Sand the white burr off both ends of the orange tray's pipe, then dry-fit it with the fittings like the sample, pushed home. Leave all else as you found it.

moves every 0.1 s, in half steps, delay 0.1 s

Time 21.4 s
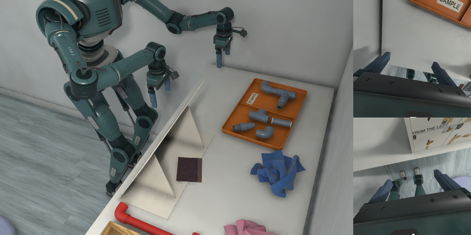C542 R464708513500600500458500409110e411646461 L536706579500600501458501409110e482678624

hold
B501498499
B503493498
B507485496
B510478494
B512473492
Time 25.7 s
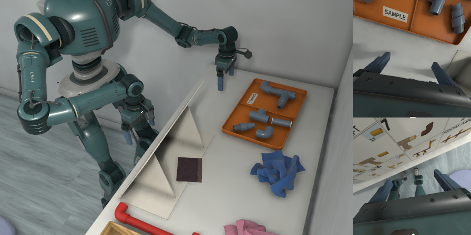C542 R447708461500600500438500422110e384647424 L534706535501600501453501412110e493679591

L499500548500492500500e493500542 B503500478
L497502549501490502500e492502543 B503500477
L497500549501490502500e492500543 B503500477
L497500549500490500500 B503500476
L498500551500490500500 B504500476
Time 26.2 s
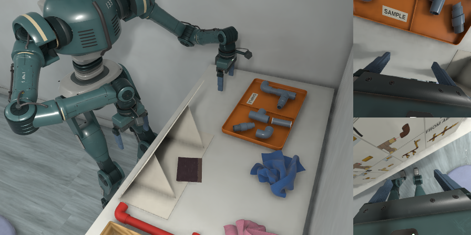C542 R440708455500600500431500428110e372646424 L534706535501600500453501412110e496679594

L498500551500492500500 B504500476
L499500553500490500500 B504500476
L499500553500490500500 B503500475
L497500554501490502500 B503500475
L498500556501490502500 B503500475
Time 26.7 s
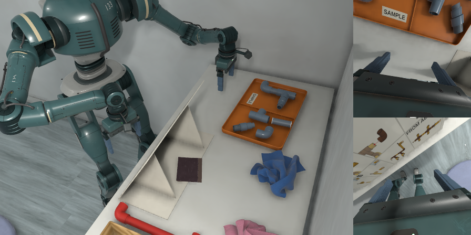C542 R432708450500600500424500434110e362646425 L534705534500600500452500412110e499679595

L497502554500490500500 B504500475
L499500553502490499500 B504500475
L499500553502490499500 B504500475
L499500553500490500500 B503501475
L497500554500490500500 B503501475
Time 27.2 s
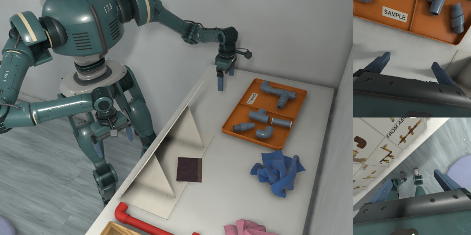C542 R424708445500600500419500442110e352646427 L534706534501600500452501412110e500678596

L499500553500490500500 B504500475
L498500551501490502500 B504500476
L497500549501490502500 B504500476
L498500551500492500500 B503500477
L500500550502492499500 B503500477
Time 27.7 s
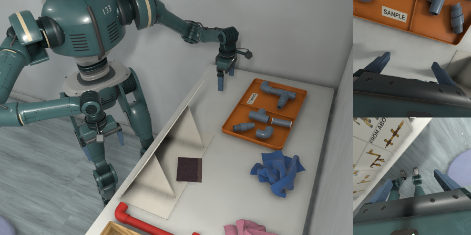C542 R416708441500600500414500450110e343646430 L534705534500600500452500412110e500678596

L499500548502490499500 B503500477
L498502547500490500500 B503500478
L500500546500492500500 B503500479
L499500544500492500500 B503500480
L498500542502492499500 B503500480
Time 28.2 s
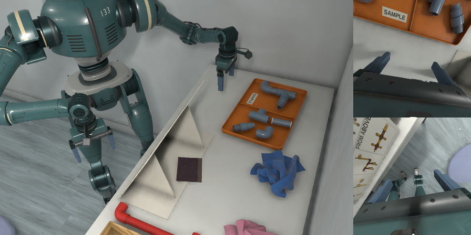C542 R408708438500600500410500457110e334646433 L534705534501600500452500412110e497678594

L499500539502492499500 B503500481
L499500539500492500500 B503500481
L500500538501494502500 B502500483
L500500537501494502500 B502500484
L499500532500494500500 B502500484
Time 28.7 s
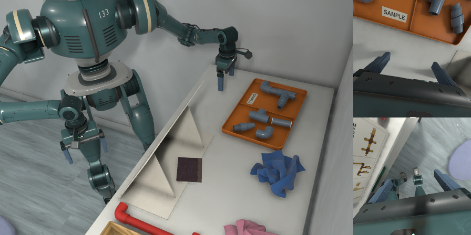C542 R402708437500600500407500463110e328646436 L534705534500600500452500412110e495679592

L498500530500494500500 B502500485
L500500530502494499500 B502500486
L499500528 B502500488
L499500523500496500500 B502500489
L500500521500496500500 B502501490
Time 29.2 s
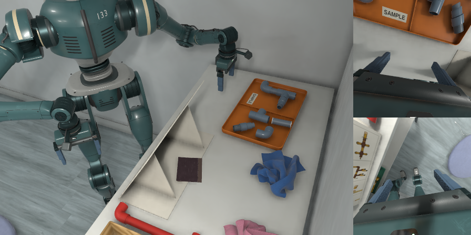C542 R397708436500600500405500468110e323646439 L534705533501600500452501412110e493679590

L500500521500496500500 B501501490
L501500518500496500500 B501500492
L499500514 B501499493
L500500512500498500500 B501500494
L500500509 B501500495
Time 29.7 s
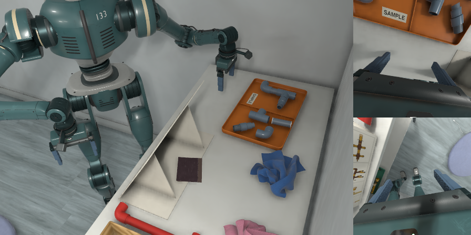C542 R394708435500600500404500471110e320646441 L534705533501600500451501413110e492679589

L501502506
L500500504 B500500498
hold
hold
hold
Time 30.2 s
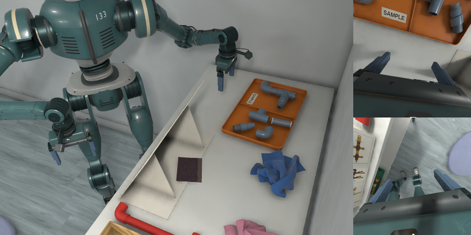C542 R394708435500600500404500471110e320646441 L534706533500600500451500413110e492679589

hold
L495508473503492514460e533490485
L488518445505486527460e562480468
L489520433508484532460e573470462
L487518434508482532460e570464462
L485518435507482533460e567460459
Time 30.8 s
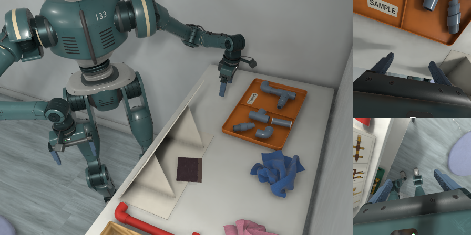C542 R394708435500600500404500471110e320646441 L532709522482598504460497408084e506673581

L487518434506482531460e563460457
L486516432506482531460e560458451
L486516432506484531460e554460445
L488516432507484533500e547468436
L488516432507482533500e534484429
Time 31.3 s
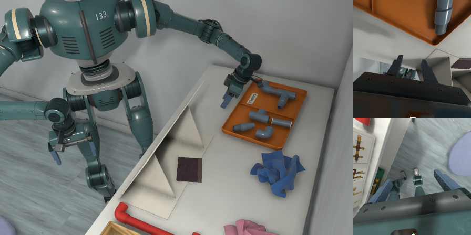C542 R394708435500600500404500471110e320646441 L528713506456589506475494403044e519664571

L488516432506482531500e519502426
L488516432506482531500e505520422
L487514430506482528500e498526421
L483514427505480527500e491526425
L476510427504478523500
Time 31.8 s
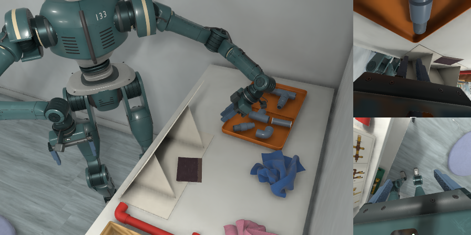C542 R394708435500600500404500471110e320646441 L525718486429571501496497400022e523667546

L468508424502476517500
L461508421501472511500
L456506419501468506500
L450504418500466504500
L448504417499464503500
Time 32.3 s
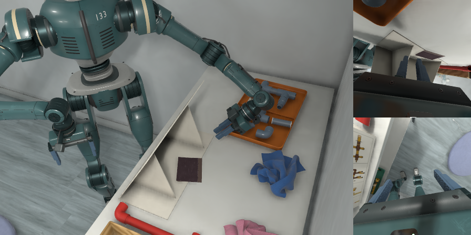C542 R394708435500600500404500471110e320646441 L516720467422561486518500402022e519673538

L448504417500464500500
L448502417500464500500
L448502417500464500500
L452502424499466498500
L470500453499480498500
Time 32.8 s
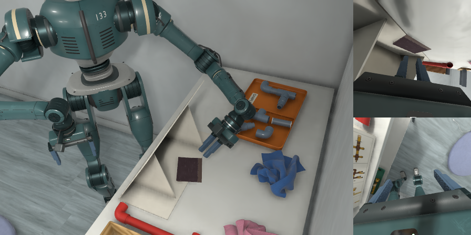C542 R394708435500600500404500471110e320646441 L501721443432561459552500415022e511682535

L490500485500492500500
hold
hold
L500500500
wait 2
L482518492
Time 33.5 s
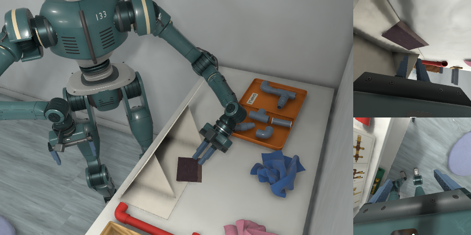C542 R394708435500600500404500471110e320646441 L498721439435561454557500418022e510682535

L462534484
L457540485
L466536487
L477534492
L488530495
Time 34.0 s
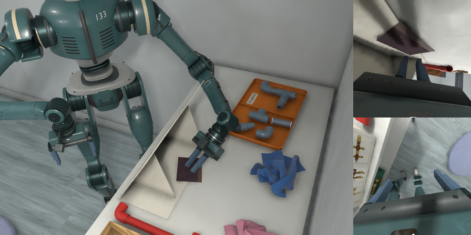C542 R394708435500600500404500471110e320646441 L489729435435561455557500418022e505686532

L495518498
hold
hold
hold
L502502499
L500504500
